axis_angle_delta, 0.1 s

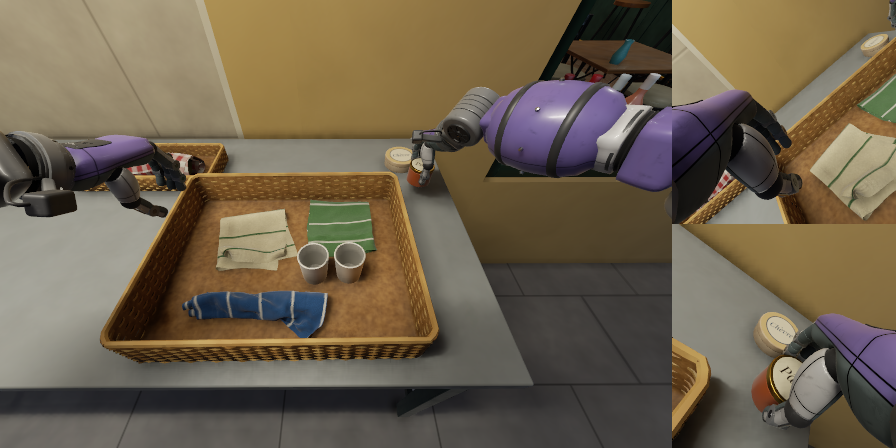R 700 -208 71, 4 0 -100, 100 0 4, 51, tips 15 14 124, 21 80 125, 4 80 125, -12 74 122. L 473 261 193, 24 -5 -97, -95 20 -24, 34, tips 15 -23 124, 21 -71 126, 4 -71 126, -12 -72 122. Base. Head 0 49. Camera 178 0 464, 66 0 -75, 0 -100 0

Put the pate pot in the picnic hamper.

right position: -0.2 0.1 2.1; gripper: 3.6; thumb: 0.1 1.9 -0.3; index: 0.0 -1.2 -0.2; middle: 0.0 -0.9 -0.2; ring: 0.0 0.0 0.0
left position: 0.0 0.0 0.0; thumb: 0.0 -0.1 0.1; index: 0.0 0.0 0.0; middle: 0.0 0.0 0.0
